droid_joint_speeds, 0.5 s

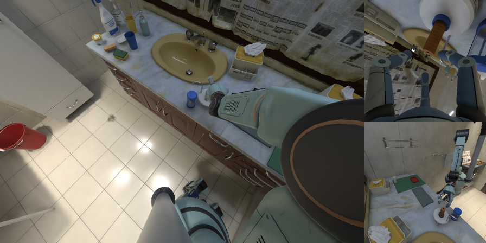R joints -56 30 115 11 -26 -106, 346 539 150, 48 67 -57, -81 58 0, 61, tips 0 -39 147, 33 19 147, -33 19 146. Torso joints 248. Camera 2 260 671, 19 34 -92, 87 -49 0

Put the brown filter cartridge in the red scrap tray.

[0.00, 0.18, -0.09, -0.04, -0.08, 0.04, 0.63, 0.000, 0.006, 0.000, -0.008, -0.004, -0.002, 0.005, -0.002, -0.001, 0.000]
